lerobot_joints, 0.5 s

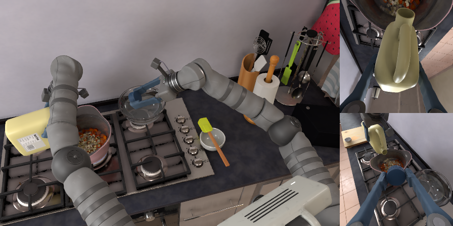R joints 94 0 -63 67 -117 74 149, 633 229 359, 32 74 -59, 95 -30 13, 43. L joints 114 35 -117 40 -143 127 -129, 646 563 272, -8 49 -87, -99 -15 0, 86. Camera -152 257 1122, 67 -12 -73, -18 -98 0
{"right_j1.pos": 94.3, "right_j2.pos": 0.5, "right_j3.pos": -62.8, "right_j4.pos": 67.1, "right_j5.pos": -116.8, "right_j6.pos": 74.0, "right_j7.pos": 149.1, "right_grip.pos": 35, "left_j1.pos": 114.3, "left_j2.pos": 34.6, "left_j3.pos": -117.1, "left_j4.pos": 40.4, "left_j5.pos": -142.8, "left_j6.pos": 127.4, "left_j7.pos": -129.1, "left_grip.pos": 70}

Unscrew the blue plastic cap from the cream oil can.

{"right_j1.pos": 94.3, "right_j2.pos": 0.5, "right_j3.pos": -62.8, "right_j4.pos": 67.2, "right_j5.pos": -116.8, "right_j6.pos": 74.0, "right_j7.pos": 149.2, "right_grip.pos": 30, "left_j1.pos": 114.6, "left_j2.pos": 33.5, "left_j3.pos": -118.9, "left_j4.pos": 41.2, "left_j5.pos": -144.3, "left_j6.pos": 128.1, "left_j7.pos": -128.7, "left_grip.pos": 66}
